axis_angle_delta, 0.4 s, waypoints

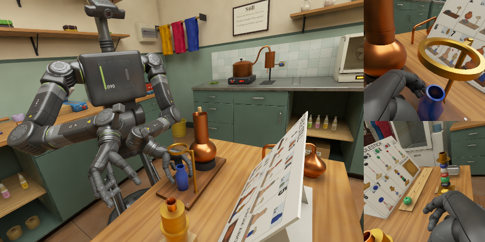R 609 -173 165, 68 29 -67, 38 -92 0, 50, tips 15 6 127, 17 89 128, 4 54 109, -10 40 66, -21 39 60. L 530 34 54, 70 -9 -71, -13 -99 0, 54, tips 15 -12 124, 24 -81 125, 7 -81 126, -10 -41 63, -22 -40 56. Base. Camera 992 -218 446, -81 49 -33, 55 83 -11

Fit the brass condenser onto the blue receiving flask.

right position: 0.0 0.0 0.0; rotation: -0.99 0.12 -0.11 0.1; gripper: 9.6; thumb: 0.0 -1.8 -0.3; index: 0.6 1.7 -0.3; middle: 0.2 5.3 1.6; ring: 0.0 0.0 -0.1; little: 0.1 0.0 0.0
left position: 0.0 0.0 0.0; gripper: 5.4; thumb: 0.0 0.1 0.0; index: 0.0 0.0 0.0; middle: 0.0 0.0 0.0; ring: 0.0 0.0 0.2; little: 0.1 0.0 0.3
